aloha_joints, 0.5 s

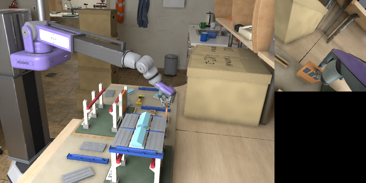R joints 18 85 310 18 -52 -32, 908 -219 171, 0 0 -100, 99 11 0, 0, tips 15 39 121, 17 56 121, 7 32 70, -8 29 65, -17 31 57. Torso joints 695. Base. Camera 1066 -1262 673, -26 89 -38, 96 29 2
[0.317, 1.480, 0.310, 0.322, -0.902, -0.553, 0.00, 0.015, 0.039, 0.121, 0.017, 0.056, 0.121, 0.007, 0.032, 0.070, -0.008, 0.029, 0.065, -0.017, 0.031, 0.057, 0.695, 0.000, 0.000, 0.000]

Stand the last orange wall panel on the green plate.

[0.384, 1.514, 0.213, 0.343, -0.954, -0.617, 0.00, 0.017, 0.053, 0.115, 0.019, 0.042, 0.116, 0.007, 0.032, 0.070, -0.008, 0.029, 0.064, -0.016, 0.031, 0.058, 0.695, 0.000, 0.000, 0.000]
